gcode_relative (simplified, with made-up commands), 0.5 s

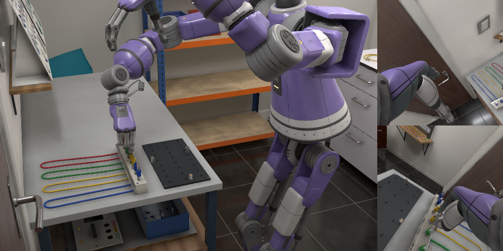R 520 -49 86, 0 0 -100, 7 100 0, 6, tips 15 32 124, 15 62 125, 7 43 71, -10 40 64. L 536 209 497, 0 0 -100, -100 0 0, 96, tips 15 12 123, 21 -106 124, 4 -106 125, -13 -107 122. Base. Camera 765 1156 773, -31 -84 -45, -94 35 -1

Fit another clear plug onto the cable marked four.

T1 G91 G1 X0.2 Y-0.4 Z16.1 A0.0 B0.0 C0.0 S11.3
T1 M100 (thumb) -0.1 -2.1 0.3
T1 M100 (index) 0.1 1.5 0.0
T1 M100 (middle) -0.5 0.3 2.5
T1 M100 (ring) 0.0 -0.2 1.3
